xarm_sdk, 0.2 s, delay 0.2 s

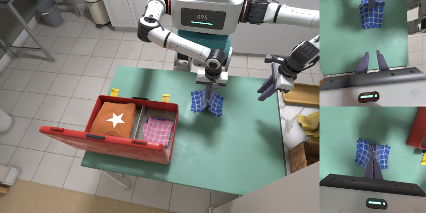R 405 101 77, 0 0 -100, 11 -99 0, 3. L 404 323 162, 2 -20 -98, -99 -12 0, 30. Base. Camera 979 109 932, -46 -23 -86, -29 95 -9
right.set_servo_cartesian([405.3, 100.9, 76.6, -180.0, 0.0, 6.5])
right.set_gripper_position(17)
left.set_servo_cartesian([403.6, 323.1, 161.8, 180.0, -11.8, -83.3])
left.set_gripper_position(197)
base.move(0.0, 0.0, 0.0)

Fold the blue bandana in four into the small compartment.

right.set_servo_cartesian([406.1, 98.5, 109.9, -179.5, 0.0, 6.5])
right.set_gripper_position(27)
left.set_servo_cartesian([403.6, 323.2, 161.6, 180.0, -11.8, -83.3])
base.move(0.2, -0.1, 0.0)
